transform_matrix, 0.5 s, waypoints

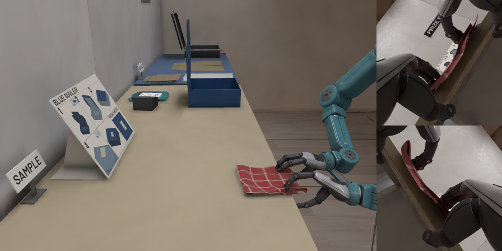R 469 -72 -14, 85 1 -53, 50 36 79, 49, tips 15 17 124, 21 82 125, 4 80 125. L 467 59 -15, 84 1 -54, -51 35 -79, 49, tips 15 -18 124, 21 -84 125, 4 -80 125. Base. Camera 723 889 503, 6 -94 -34, -100 -6 -2
right matrix: -0.194 0.497 0.845 0.469 0.934 0.356 0.005 -0.072 -0.298 0.791 -0.534 -0.014; gripper: 0.049; thumb: 0.015 0.017 0.124; index: 0.021 0.082 0.125; middle: 0.004 0.080 0.125
left matrix: -0.179 -0.509 0.842 0.467 -0.937 0.348 0.011 0.059 -0.298 -0.787 -0.540 -0.015; gripper: 0.049; thumb: 0.015 -0.018 0.124; index: 0.021 -0.084 0.125; middle: 0.004 -0.080 0.125
base: 0.000 0.000 0.000

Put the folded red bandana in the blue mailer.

right matrix: -0.180 0.462 0.869 0.470 0.935 0.354 0.006 -0.070 -0.305 0.813 -0.495 -0.010; gripper: 0.035; thumb: 0.015 0.023 0.124; index: 0.021 0.074 0.125; middle: 0.004 0.071 0.125
left matrix: -0.168 -0.471 0.866 0.469 -0.936 0.351 0.008 0.057 -0.308 -0.810 -0.500 -0.012; gripper: 0.036; thumb: 0.015 -0.026 0.123; index: 0.021 -0.076 0.125; middle: 0.004 -0.073 0.125
